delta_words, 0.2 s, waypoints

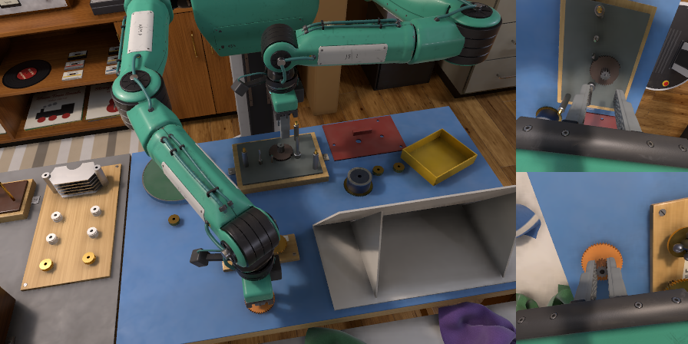R -53 760 346, -1 100 1, -14 -1 99, 15. L 11 668 710, 1 100 0, -15 0 99, 34. Base. Camera 784, -5 76 65, 100 7 0

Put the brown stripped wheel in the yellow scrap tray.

R right 1 tipnear 1 close 14 L left 6 down 26 away 4 cw 1 B500500500
